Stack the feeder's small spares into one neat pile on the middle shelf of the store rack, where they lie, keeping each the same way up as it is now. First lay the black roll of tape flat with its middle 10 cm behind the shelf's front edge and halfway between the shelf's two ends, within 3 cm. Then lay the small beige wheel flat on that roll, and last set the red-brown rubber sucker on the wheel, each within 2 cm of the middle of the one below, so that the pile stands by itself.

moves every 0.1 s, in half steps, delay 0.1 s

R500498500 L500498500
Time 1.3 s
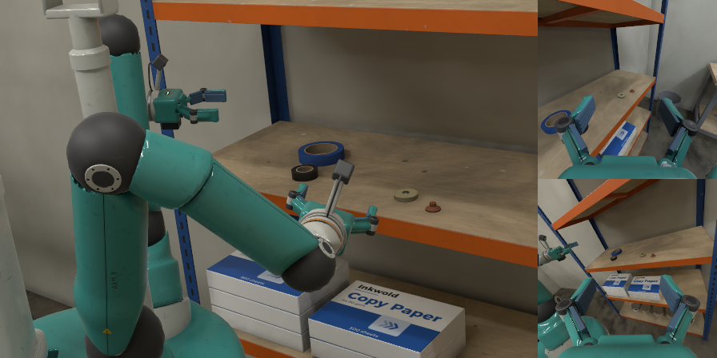C521 R516628544523507597591533476096e451576474 L468618659599507491490508401096e429570610

L506506508497496503500
L519520522495490509500
L528530533493484514500
L531538539489478518500
L532540541488474521500
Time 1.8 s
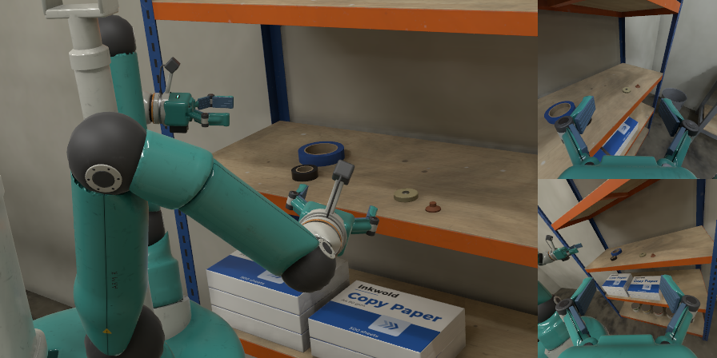C521 R516628544523507597591533476096e451576474 L473623665599515499498503400096e427570610

L531538539488474523500
L529534535488472523500
L527532534488470521500
L525532535488470521500
L524532533488470521500
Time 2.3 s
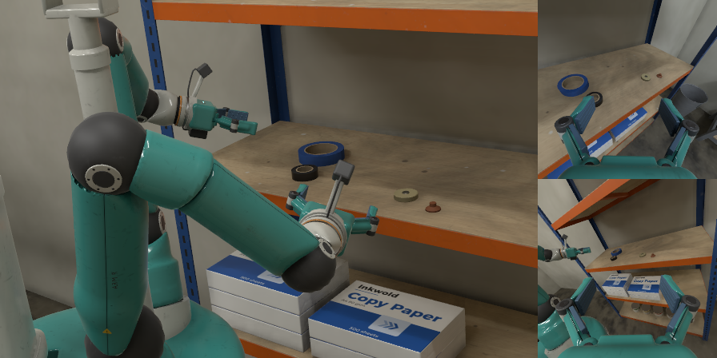C521 R516628544523507597591533476096e451576474 L481634675592535520524494403096e422570607

L524530533489468520500
L524530533489468518500
L521530532489470518500
L521530532490470518500
L524530533490468518500
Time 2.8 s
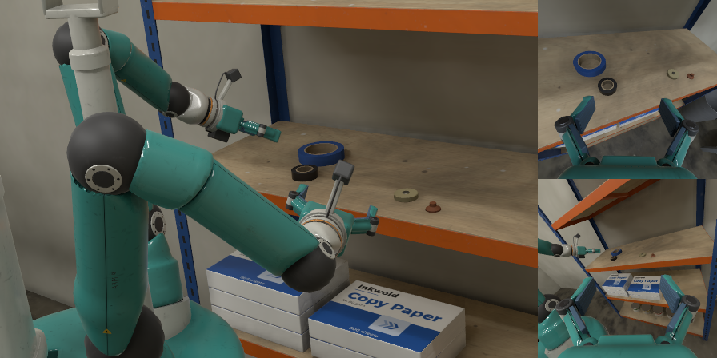C521 R516628544523507597591533476096e451576474 L488644684575553539551490415096e415571610

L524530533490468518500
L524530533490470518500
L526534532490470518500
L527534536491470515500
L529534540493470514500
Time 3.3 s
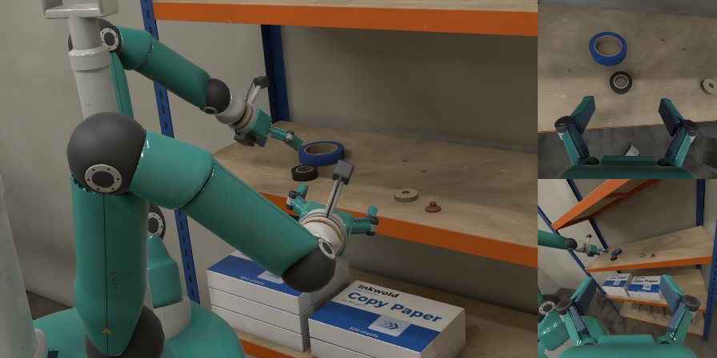C521 R516628544523507597591533476096e451576474 L496654693552569551575494434096e418573624

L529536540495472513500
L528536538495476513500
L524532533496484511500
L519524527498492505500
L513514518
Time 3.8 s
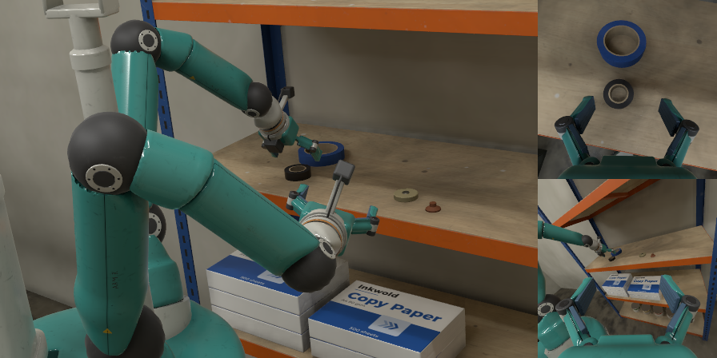C521 R517628545523507597591533476096e451576474 L503664703531576557587500451096e434578638

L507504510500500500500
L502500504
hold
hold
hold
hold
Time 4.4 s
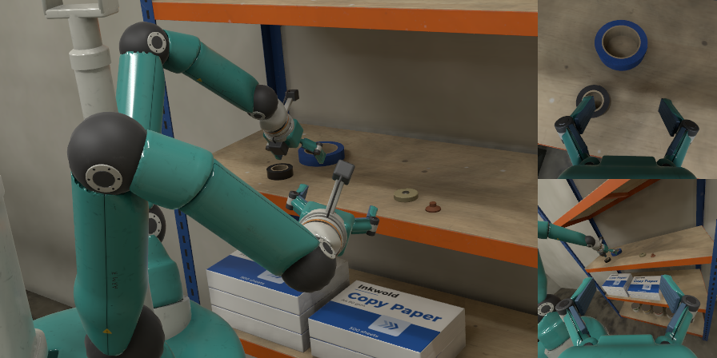C521 R516628544523507597591533476096e451576474 L505666705531576557588500452096e437580640

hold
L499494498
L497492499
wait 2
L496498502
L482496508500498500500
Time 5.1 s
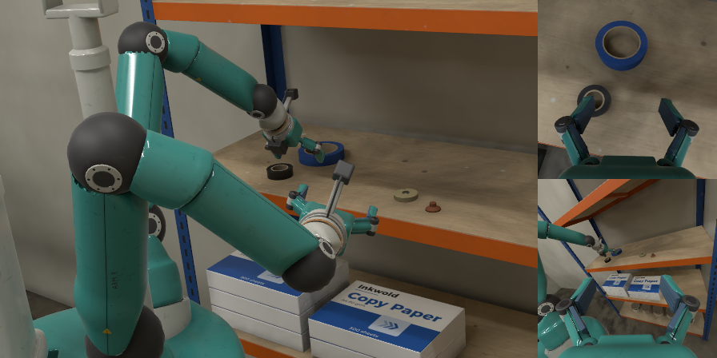C521 R516628544523507597591533476096e451576474 L504665705531576557588500452096e436580640

L465492514500494500500
L453492517500490500500
L449496519500484500500
L457498517500486500500
L466498513498490501500
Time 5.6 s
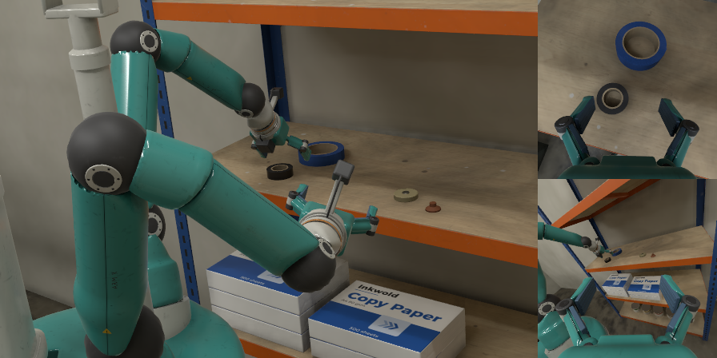C521 R516628544523507597591533476096e451576474 L495665709527576559591500459096e433579639

L477496508
L489496505500498500500
hold
hold
hold
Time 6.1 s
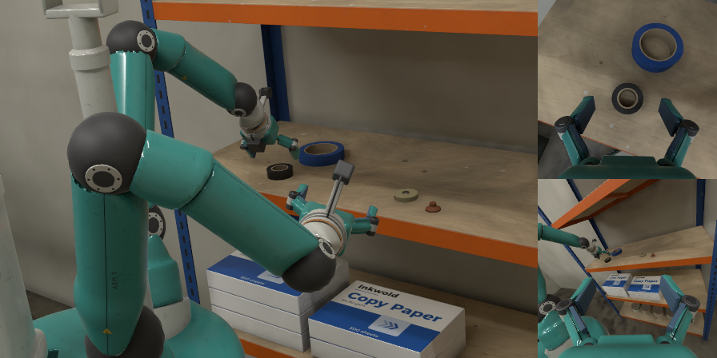C521 R516628544523507597591533476096e451576474 L490665711524577560593500463096e432578638

L502508504
L502522510
L504528514
L505526511
L503520507
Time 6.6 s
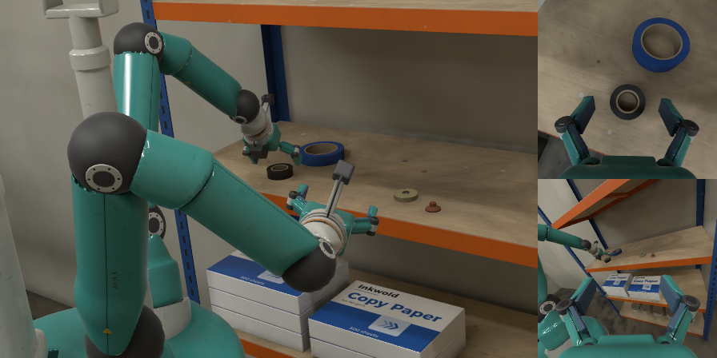C521 R516628545523507597591533476096e451576474 L491670713524577559593500463096e434580641

L502516504
L499510503
L498506501
hold
hold
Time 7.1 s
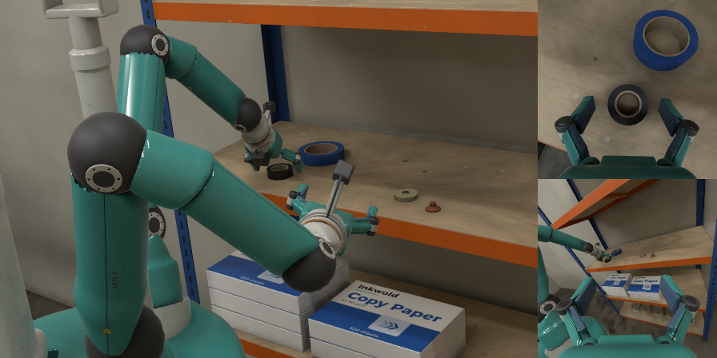C521 R516628544523507597591533476096e451576474 L491674714524577560593500463096e436582644

hold
L500496500500500500460
L500496500500500500460
L500496500500500500460
L500498500500500500460
L500498500500500500460
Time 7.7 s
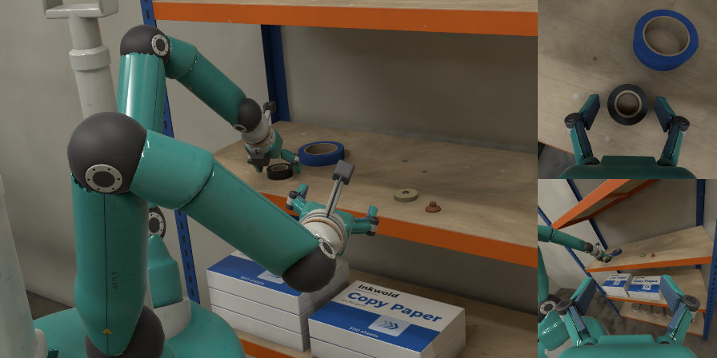C521 R516628544523507597591533476096e451576474 L491674714524577560593500463078e436582644

L500496500500500500460
L499496498500500500490
L500496500500500500490
L498496501500500500490
hold
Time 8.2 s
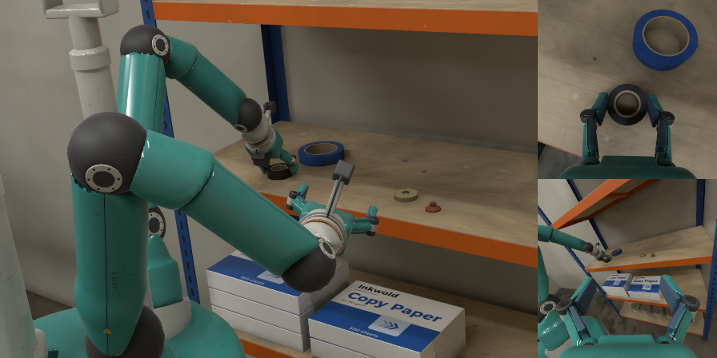C521 R516628544523507597591533476096e451576474 L491674714524577560593500463061e436582644

hold
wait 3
L503476497
L511454491
L535452471500506500500
L561464450500512500500
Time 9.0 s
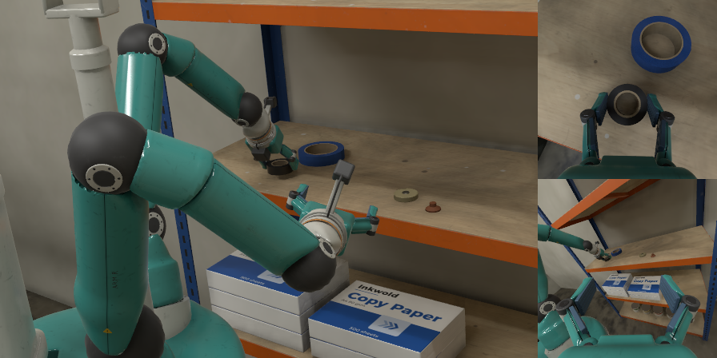C521 R516628545523507597591533476096e451576474 L492670713524577560593500463060e435581642

L576480439500520500500
L581492437500526500500
L582498434500530500500
L580500435499530498500
L577502437499528498500
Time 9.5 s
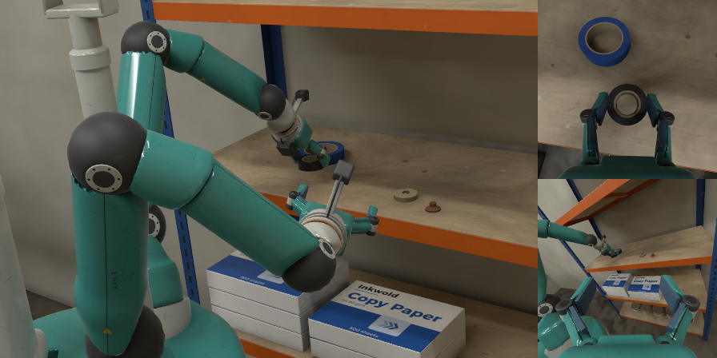C521 R516628544523507597591533476096e451576474 L512665697535577554584501445060e439580639

L572504441499526498500
L563506449500522500500
L552506459500516500500
L540504467499508498500
L529504476499504498500
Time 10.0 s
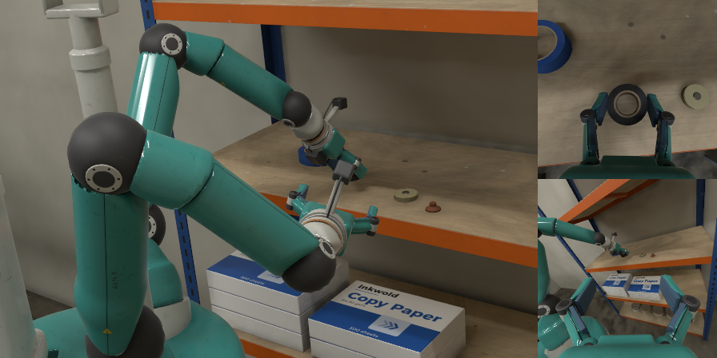C521 R517628544523507597591533476096e451576474 L531667681545577545570501429060e447582639

L518500485
L507498492
L503496497
hold
hold
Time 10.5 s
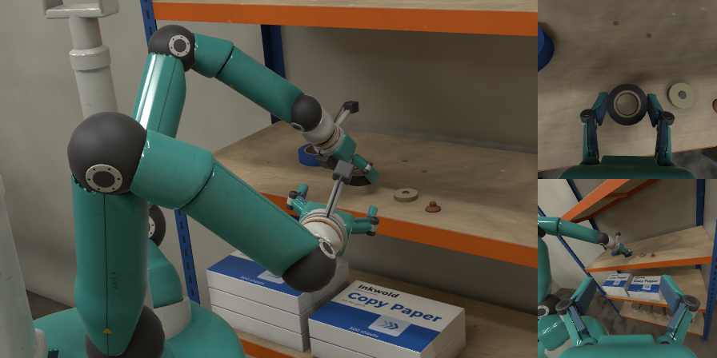C521 R516628544523507597591533476096e451576474 L535668677547577544569500427060e450583639

L502510505
L507520510
L506522508
L502518504
L498510501
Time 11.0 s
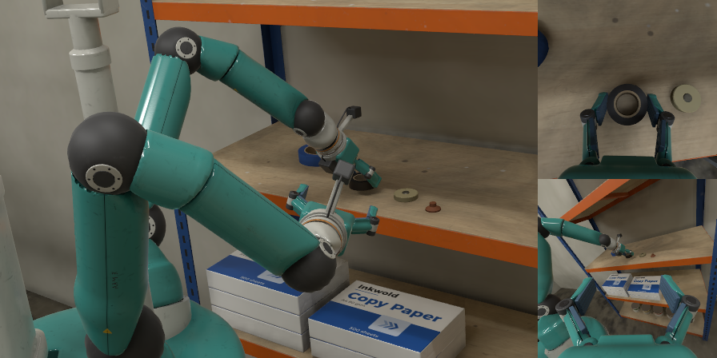C521 R517628545523507597591533476096e451576474 L537672679547577544569500427060e453584641

L500504500
L500500500
hold
hold
L498496501500500500519
hold
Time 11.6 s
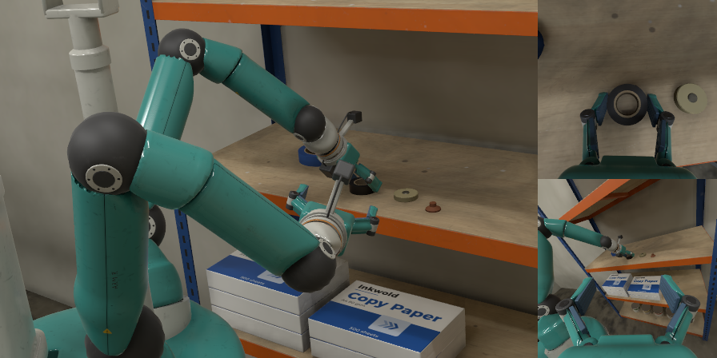C521 R516628544523507597591533476096e451576474 L537674679547577544569500427060e454585641

L500496500
hold
hold
hold
hold
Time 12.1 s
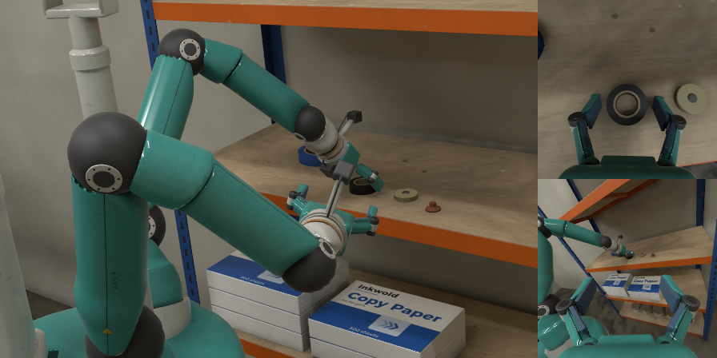C521 R516628544523507597591533476096e451576474 L537674679547577544569500427080e454585641

hold
L497478497
L498458490500502500500
R497496499 L513450474500510500500
L532454459500520500500
L546472452500528500500
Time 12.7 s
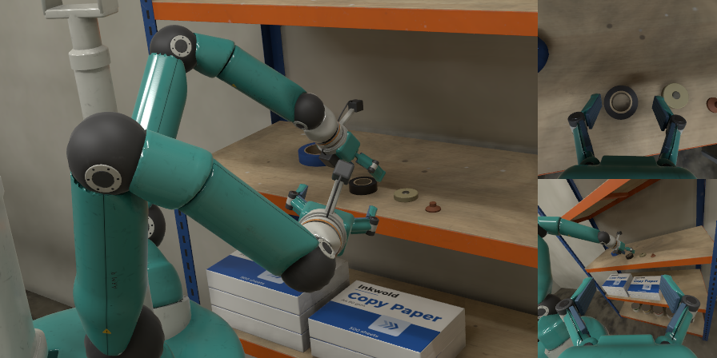C521 R516628544523507597591533476096e451576474 L539666675549576542565500424080e451583639

L553490452501530497500
L548504456501526497500
L542506461500522500500
L532506470500516500500
L523506478499508498500
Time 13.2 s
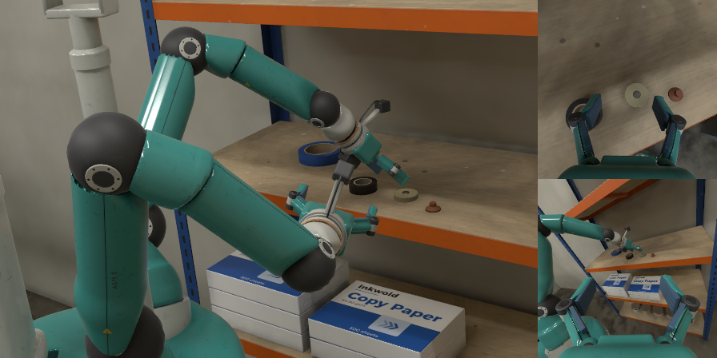C521 R516628544523507597591533476096e451576474 L551666663558576529545500411080e456584638

L514504487499504498500
L506502493
L501498497
L500496500
hold
hold
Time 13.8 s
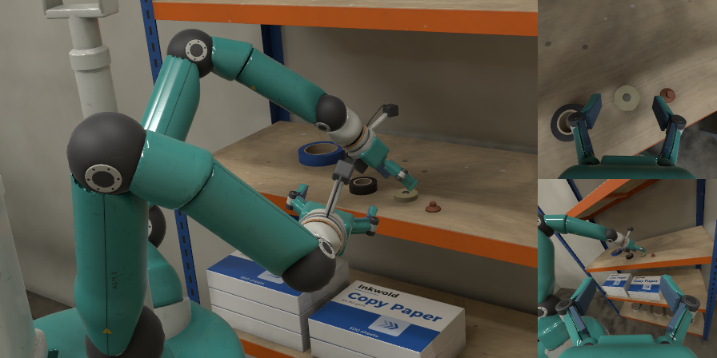C521 R516628544523507597591533476096e451576474 L554667660559576528542500409080e459585637

L506510504
L514522507
L514526507
L507522506
L501514502
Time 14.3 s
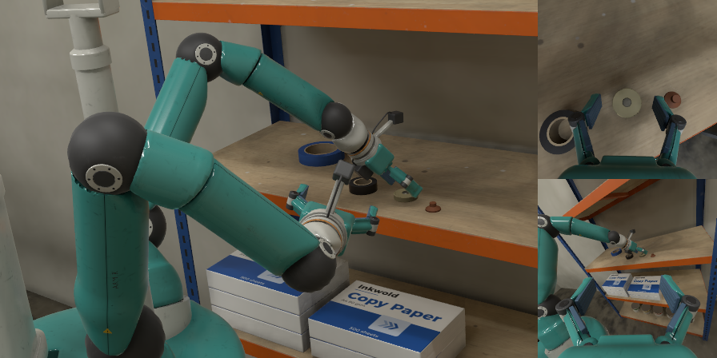C521 R517628545523507597591533476096e451576474 L557672662559576528542500409080e462588639

L500506500
hold
hold
hold
L497496499500500500460
L497496499500500500460
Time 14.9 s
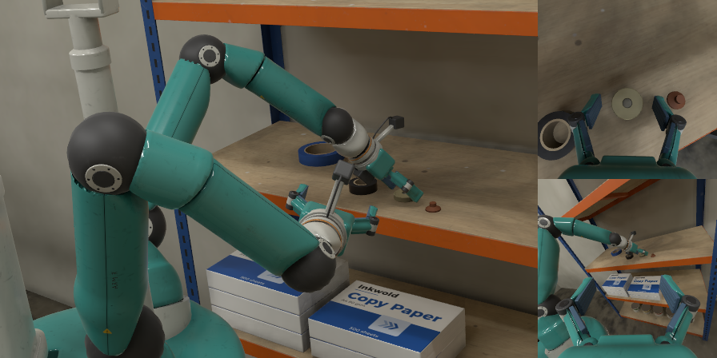C521 R516628544523507597591533476096e451576474 L557674662559576528542500409080e464589639

L500496500500500500460
L500496500500500500460
L500496500500500500460
L500496500500500500460
L500496500500500500490
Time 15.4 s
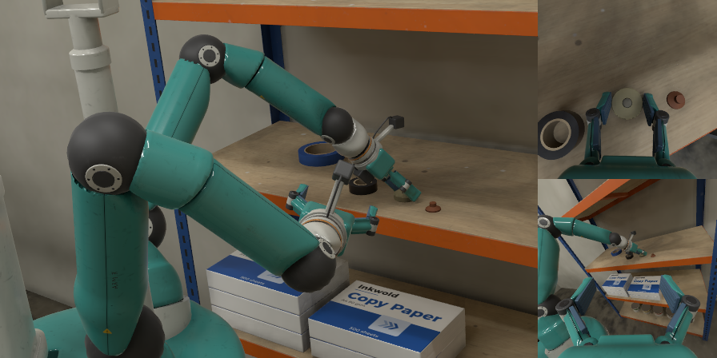C521 R516628544523507597591533476096e451576474 L557674662559576528542500409050e464589639

L497498499500500500490
L497496499500500500490
hold
hold
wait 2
L500474500
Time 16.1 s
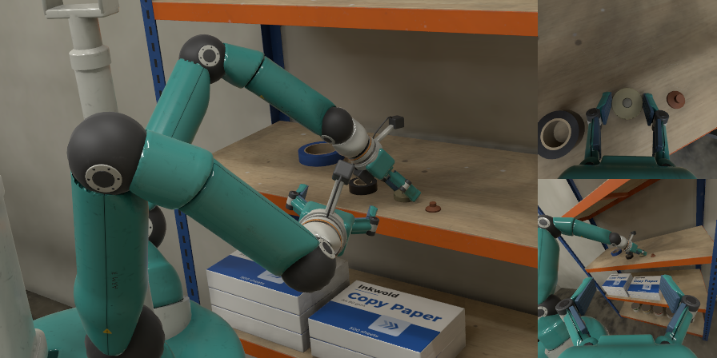C521 R516628544523507597591533476096e451576474 L557674662559576528542500409050e464589639

L497450503
L477434513500494500500
L454434523500486500500
L434458534500484500500
L424486541500482500500
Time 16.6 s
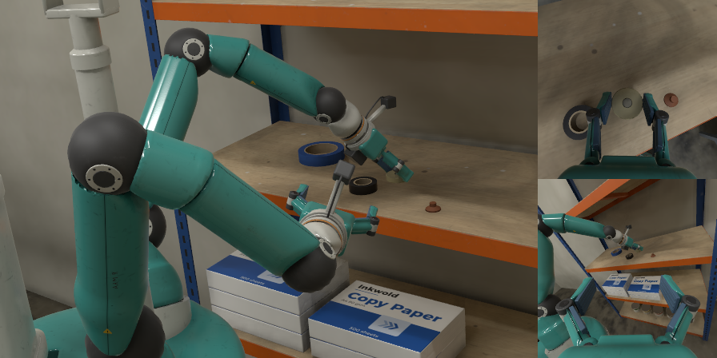C521 R516628544523507597591533476096e451576474 L552662664558576531547500412050e456584637

L431502540500484500500
L441508534500488500500
L454508525501492502500
L466506518
L480504509
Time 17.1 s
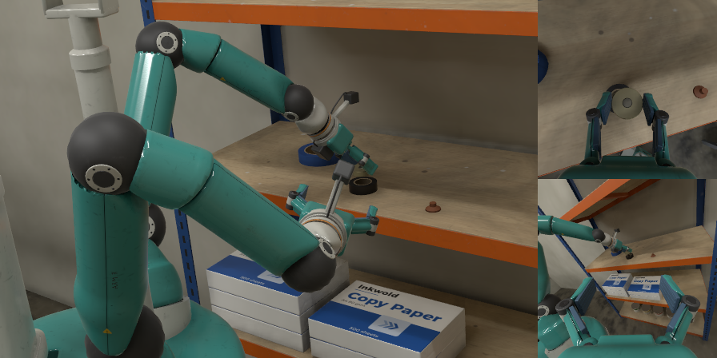C521 R516628544523507597591533476096e451576474 L535662674554576537557500418050e445580638

L489502505
hold
hold
hold
L510502507
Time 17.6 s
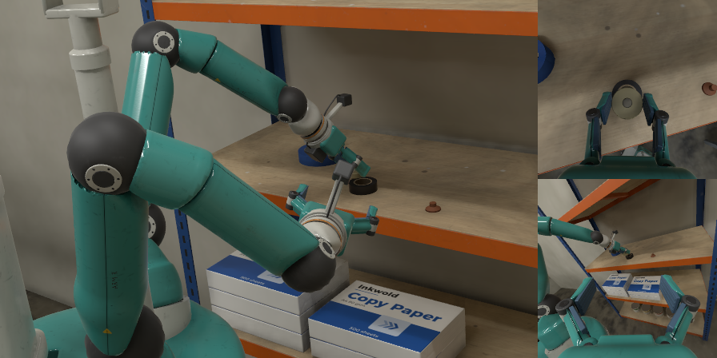C521 R516628544523507597591533476096e451576474 L532664676553576538558500418050e443580638

L517508512
L517514514
L514514511
L508512507
L503510503
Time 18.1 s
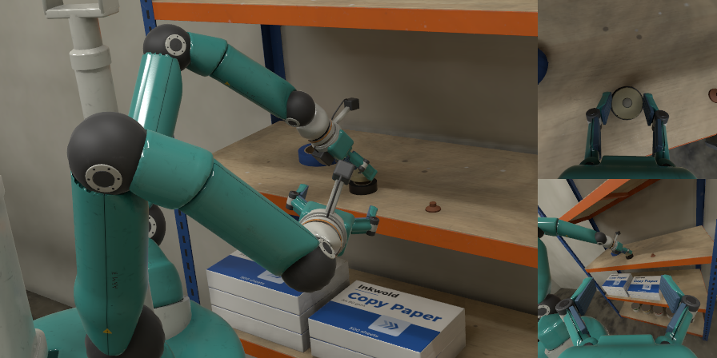C521 R516628544523507597591533476096e451576474 L536667679553576538558500418050e448582640

L500508500
hold
L500498500
hold
hold
hold
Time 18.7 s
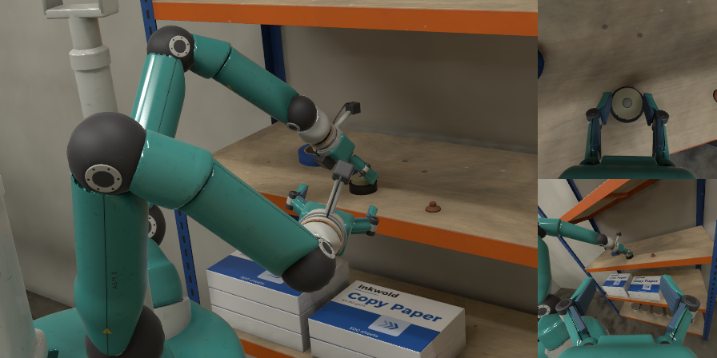C521 R516628544523507597591533476096e451576474 L537669679553576538558500418050e449583641

L497496499500500500519
hold
hold
hold
L500498500
hold
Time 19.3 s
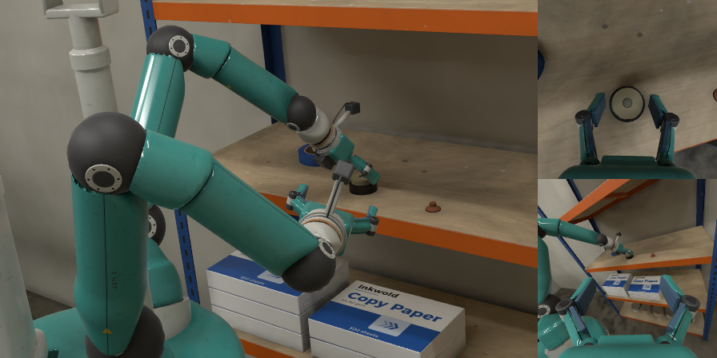C521 R516628544523507597591533476096e451576474 L536669679553576538558500418069e449583641

hold
hold
L498472495
L500450485500500500487
L519450460500504500500
L543464436500510500500
